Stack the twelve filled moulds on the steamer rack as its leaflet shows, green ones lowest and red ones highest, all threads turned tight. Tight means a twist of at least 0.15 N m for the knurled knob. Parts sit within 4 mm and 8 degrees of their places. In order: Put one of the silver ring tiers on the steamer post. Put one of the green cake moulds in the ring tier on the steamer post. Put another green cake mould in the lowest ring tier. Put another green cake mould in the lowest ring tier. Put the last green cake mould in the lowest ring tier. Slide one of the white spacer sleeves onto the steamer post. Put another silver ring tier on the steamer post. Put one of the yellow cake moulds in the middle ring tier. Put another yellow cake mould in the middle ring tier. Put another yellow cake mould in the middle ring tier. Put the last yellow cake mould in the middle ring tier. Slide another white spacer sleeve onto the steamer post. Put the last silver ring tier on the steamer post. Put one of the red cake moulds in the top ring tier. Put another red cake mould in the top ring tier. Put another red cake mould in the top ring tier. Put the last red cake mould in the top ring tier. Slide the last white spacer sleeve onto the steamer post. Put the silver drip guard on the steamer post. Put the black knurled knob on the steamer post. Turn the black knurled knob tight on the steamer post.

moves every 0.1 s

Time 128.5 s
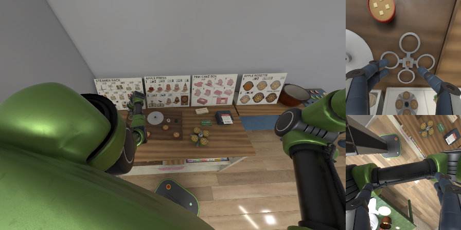C555 R574553252500600500555500583126t500425646i512574647m488574647e598578290 L418712404500600499400500504060t500539646i512462646m488462647e451645318 E533554

hold
hold
hold
hold
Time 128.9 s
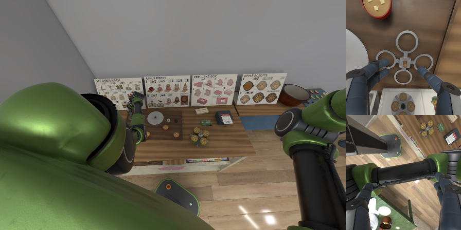C555 R574553252500600500555500583126t500425646i512574647m488574647e598578290 L416714404500600499400500503060t500539646i512462646m488462647e450644320 E533554

hold
hold
L501499498
L502499498
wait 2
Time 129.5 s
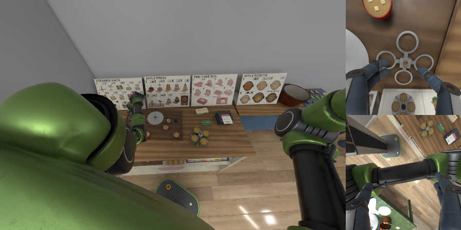C555 R574553252500600500555500583126t500425646i512574647m488574647e598578290 L417714404500600499400500503060t500539646i512462646m488462647e450644320 E533554

hold
L500502498
L500506498501500500500
L500513498
L500517498
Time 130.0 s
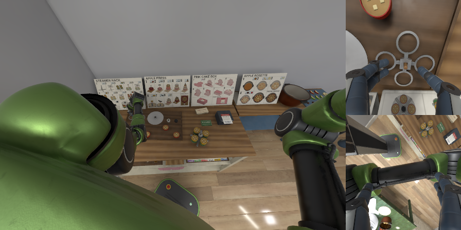C555 R574553252500600500555500583126t500425646i512574647m488574647e598578290 L417715404500600500400500503060t500539646i512462646m488462647e450644319 E533554

L500516499
L500512498
L500507498
L500503498
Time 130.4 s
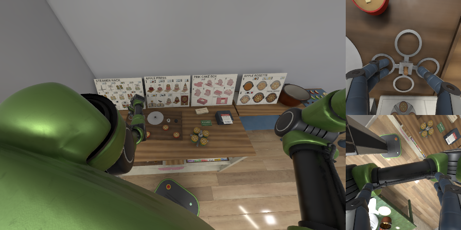C555 R574553252500600500555500583126t500425646i512574647m488574647e598578290 L417721404500600500400500503060t500539646i512462646m488462647e450644320 E533554

hold
Lt500496500i500504500m500504500
Lt500488500i500512500m500512500
Lt500488500i500512500m500512500
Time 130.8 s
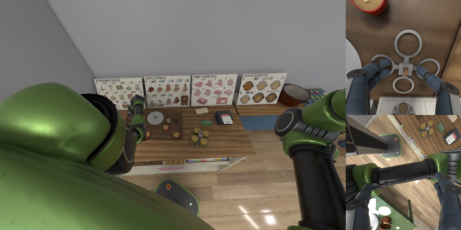C555 R574553252500600500555500583126t500425646i512574647m488574647e598578290 L417721404500600500400500503053t500535646i512466647m488466647e450644320 E533554

Lt500489500i500511500m500511500
Lt500497499i500502499m500502499
Lt500492497i500506498m500506498
Lt500487496i500510497m500509497
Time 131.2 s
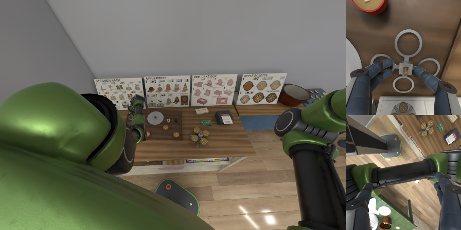C555 R574553252500600500555500583126t500425646i512574647m488574647e598578290 L417721404500600500400500503046t500532646i512469647m488469647e450644321 E533554

Li500510498
L500498499
L500492499
L501484498
L503468498
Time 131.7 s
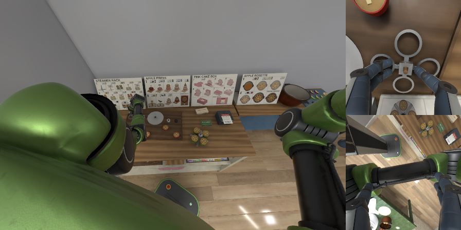C555 R574553252500600500555500583126t500425646i512574647m488574647e598578290 L417718404500600500400500503046t500532645i512469647m488469647e450644320 E533554

L510456495500501500500
L527456489500504500500
L547465481500508500500
L561476475500511500500
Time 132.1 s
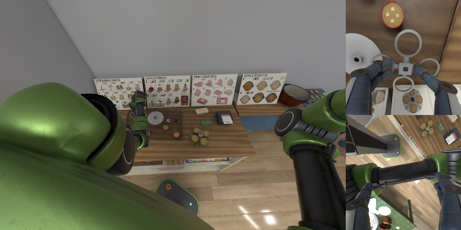C555 R574553252500600500555500583126t500425646i512574647m488574647e598578290 L424707401500600500400500507046t500532645i512469647m488469647e453648314 E533554

L568483473500513500500
L570487472500514500500
L571489472500514499500
L570490472500515499500
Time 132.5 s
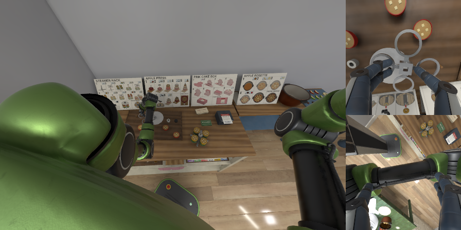C555 R574553252500600500555500583126t500425646i512574647m488574647e597578290 L448702392500600501403499523046t500532645i512469647m488469647e460653302 E533554

L571490472500516499500
L571490472499517500500
L571489472499517500500
L571489472500517499500
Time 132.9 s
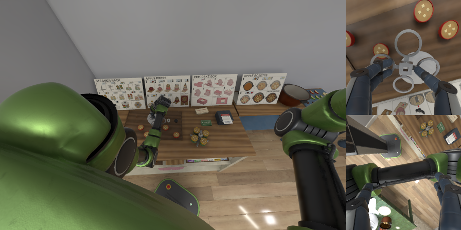C555 R574553252500600500555500583126t500425646i512574647m488574647e597578291 L471699383499600500409499541046t500532645i512469647m488469647e465656293 E533554

L570490472500518499500
L570490472500518499500
L570490472499519499500
L571489472499519499500
